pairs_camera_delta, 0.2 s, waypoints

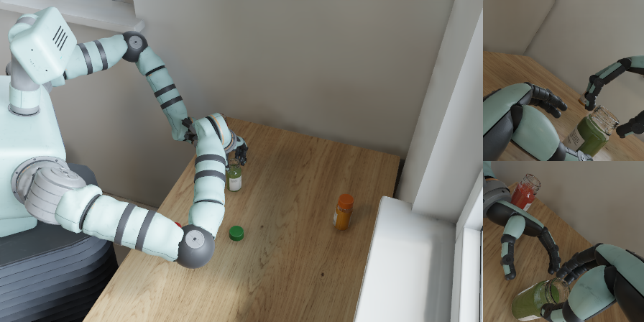R -23 4 1332, -1 74 67, 60 -53 60, 36, tips 12 15 104, 18 63 106, 4 63 106. L -34 4 1387, 27 74 -62, -96 18 -20, 62, tips 13 -2 104, 18 -77 105, 3 -76 105. Camera 997, 0 -74 -67

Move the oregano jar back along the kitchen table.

R: position x=+0 y=+2 z=+2 rotation rx=+0.1 ry=+0.2 rz=+0.2 grip=-8 thumb thumb_x=+0 thumb_y=+4 thumb_z=+0 index index_x=+0 index_y=-6 index_z=+0 middle middle_x=+0 middle_y=-5 middle_z=+0 | L: position x=+0 y=+0 z=+0 rotation rx=+0.1 ry=+0.0 rz=-0.1 grip=+1 thumb thumb_x=+0 thumb_y=+0 thumb_z=+0 index index_x=+0 index_y=-1 index_z=+0 middle middle_x=+0 middle_y=+0 middle_z=+0
